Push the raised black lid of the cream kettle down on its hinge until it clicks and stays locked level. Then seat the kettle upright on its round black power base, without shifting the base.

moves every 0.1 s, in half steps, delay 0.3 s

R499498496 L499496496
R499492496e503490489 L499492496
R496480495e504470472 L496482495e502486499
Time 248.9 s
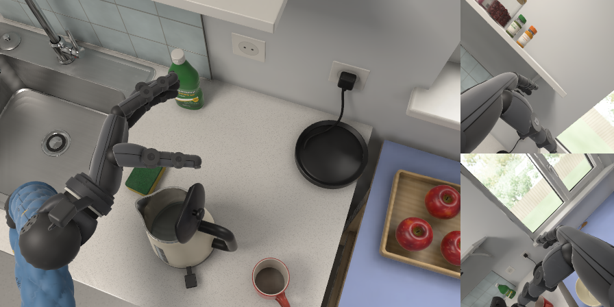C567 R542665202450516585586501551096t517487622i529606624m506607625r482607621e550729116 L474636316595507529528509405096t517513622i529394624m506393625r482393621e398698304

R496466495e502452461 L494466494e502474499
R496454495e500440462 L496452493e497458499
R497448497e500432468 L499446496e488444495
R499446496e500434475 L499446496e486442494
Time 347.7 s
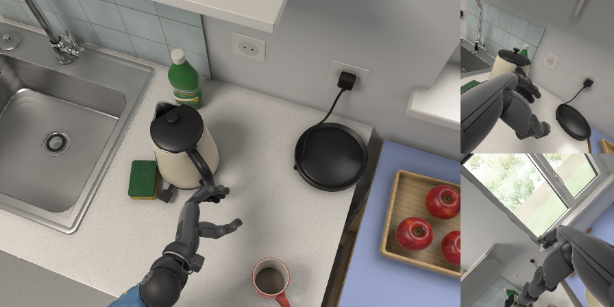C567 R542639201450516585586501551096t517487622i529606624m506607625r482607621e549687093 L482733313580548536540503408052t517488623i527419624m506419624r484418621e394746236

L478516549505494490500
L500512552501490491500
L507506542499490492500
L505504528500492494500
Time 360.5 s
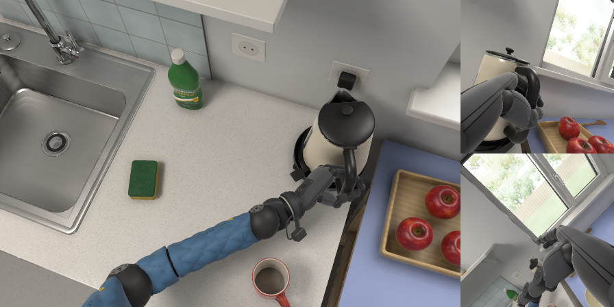C567 R543639202450516585586501551096t517487622i529606624m506607625r482607621e549687093 L554743326591542496477542412000t516458619i524443622m506447621r486442621e435733273

L497494499509488501500
L497494499509492501500
hold
hold
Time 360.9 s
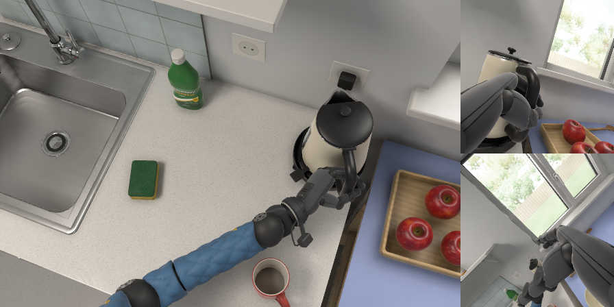C567 R543639202450516585586501551096t517487622i529606624m506607625r482607621e549687093 L554744327591542504485542411000t516457619i524443622m506446621r486442621e438737267

L496488499509502503500
L497484499510504505500t500477489
L499480498510508505500
L499476498511510507500
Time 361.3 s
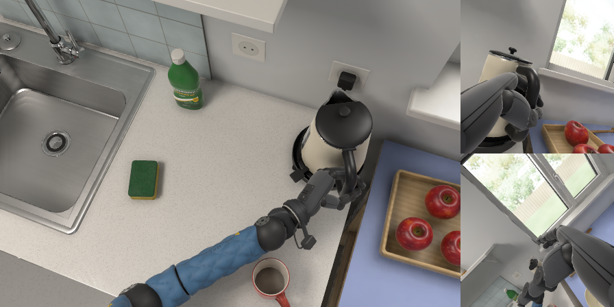C567 R543639202450516585586501551096t517487622i529606624m506607625r482607621e549687093 L554744327590542507487542410000t515457619i524443622m506446621r486442621e440738265

L499476496513510508500
L498478494513508508500
hold
hold
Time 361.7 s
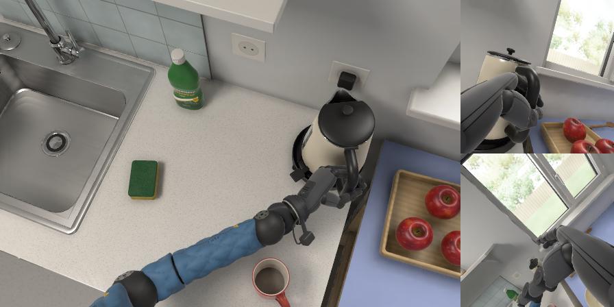C567 R543639202450516585586501551096t517487622i529606624m506607625r482607621e549687093 L555743327589545502480542411000t516458620i524443622m506446621r486442621e437734271

hold
hold
hold
L497486497t500476487
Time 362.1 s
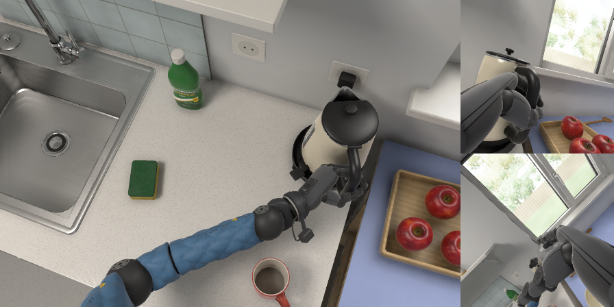C567 R543639202450516585586501551096t517487622i529606624m506607625r482607621e549687093 L555742326588547499476542413000t517458620i524443622m506446621r486442621e435732275

hold
hold
hold
L494490496
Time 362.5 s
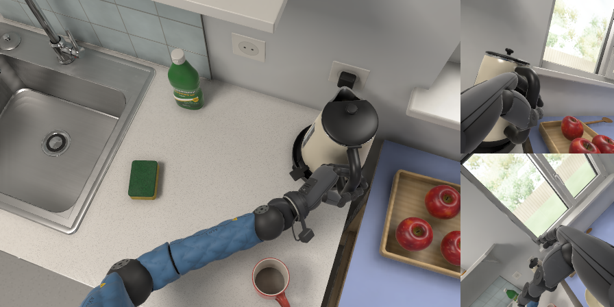C567 R543639202450516585586501551096t517487622i529606624m506607625r482607621e549687093 L555742326588547499476542412000t517458620i524443622m506446621r486442621e435732275

L492492494
L494494494
L496496495
L497498497
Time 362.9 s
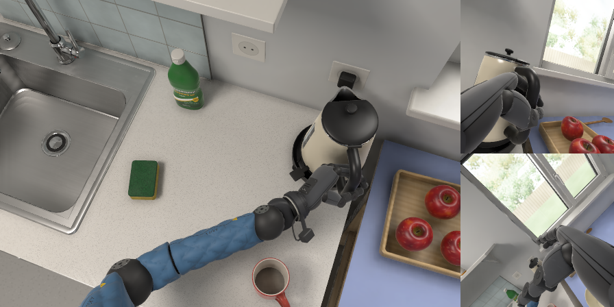C567 R543639202450516585586501551096t517487622i529606624m506607625r482607621e549687093 L555742326588547499476542413000t517458619i524443622m506446621r486442621e435732275

L497498497
L495496497
hold
hold
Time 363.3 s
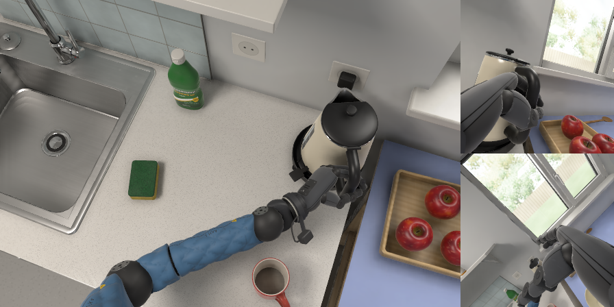C567 R543639202450516585586501551096t517487622i529606624m506607625r482607621e549687093 L555743326588547499476542413000t517458619i524443622m506446621r486442621e435732275

hold
L497490499507500502500
L498490501506500500500
L498488501506500500500
